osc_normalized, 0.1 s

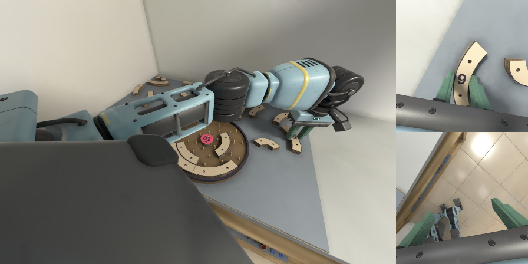R 376 -328 181, 0 0 -100, -17 -99 0, 110. L 697 97 32, 1 -1 -100, -74 67 -1, 28. Base. Head 52 47. Camera 204 63 408, 42 54 -73, 79 -62 0

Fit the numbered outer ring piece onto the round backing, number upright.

[0.000, 0.000, 0.000, 0.000, 0.000, 0.000, -1.00, 0.000, -0.001, 0.025, 0.000, 0.000, 0.000, 0.54, 0.000, 0.000, 0.000, 0.000, 0.000]
